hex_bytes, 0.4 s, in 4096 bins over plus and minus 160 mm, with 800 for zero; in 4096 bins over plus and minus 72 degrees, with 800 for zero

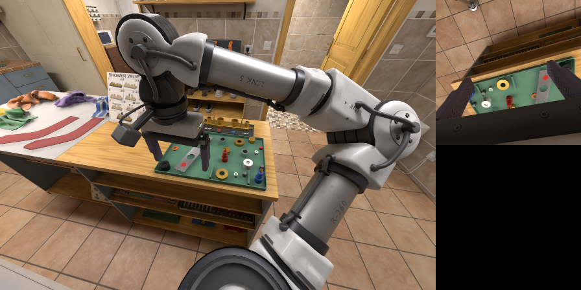R -87 254 232, 0 100 0, -97 0 25, 110. Base. Camera 1381, 0 66 75, 100 0 0

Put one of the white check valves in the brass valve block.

800800800800800800000B6F9A7800
